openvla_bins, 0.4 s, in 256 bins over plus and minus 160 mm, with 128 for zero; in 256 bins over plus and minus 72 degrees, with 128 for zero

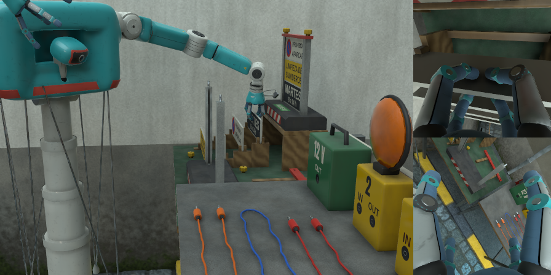R -405 -302 1179, 69 49 53, 48 25 -84, 126, tips 0 -73 123, 72 0 123, 0 72 123, -72 0 123. L 210 -87 1992, -2 90 44, 76 30 -57, 16, tips 0 15 121, 15 0 120, 0 -15 120, -14 0 120. Base. Camera 1300, 0 -97 -25

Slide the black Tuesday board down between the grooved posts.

128 128 128 128 128 128 255 128 128 128 128 128 128 128 128 128 128 128 128 128 131 129 128 128 128 26 128 126 130 128 128 130 128 129 130 128 128 130 128 128 128
